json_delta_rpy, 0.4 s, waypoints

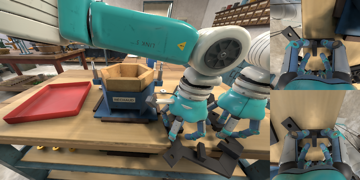R 362 -231 33, 0 0 -100, -80 60 0, 45, tips 0 -29 124, 29 0 123, 0 30 124, -29 0 123. L 342 -98 34, 0 0 -100, 60 80 0, 45, tips 0 29 124, 29 0 123, 0 -29 123, -30 0 124. Base. Head 6 32. Camera 165 9 271, 85 8 -52, 10 -100 0

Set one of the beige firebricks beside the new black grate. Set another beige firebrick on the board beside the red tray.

{"right": {"position": {"x": 22.4, "y": 31.8, "z": 108.3}, "rotation": {"roll": 0.1, "pitch": -0.2, "yaw": 6.1}, "thumb": {"thumb_x": 0.0, "thumb_y": -0.5, "thumb_z": -1.1}, "ring": {"ring_x": 0.2, "ring_y": 0.0, "ring_z": 0.0}}, "left": {"position": {"x": 11.5, "y": 25.6, "z": 115.9}, "rotation": {"roll": 0.3, "pitch": 0.0, "yaw": -13.0}, "grip": 0.37, "thumb": {"thumb_x": 0.0, "thumb_y": 0.3, "thumb_z": -1.2}, "index": {"index_x": 0.8, "index_y": 0.0, "index_z": 0.1}, "middle": {"middle_x": 0.0, "middle_y": -1.2, "middle_z": -0.2}, "ring": {"ring_x": 0.3, "ring_y": 0.0, "ring_z": 0.0}}, "base": {"forward": -0.2, "left": 0.0, "turn_left": 0.0}}
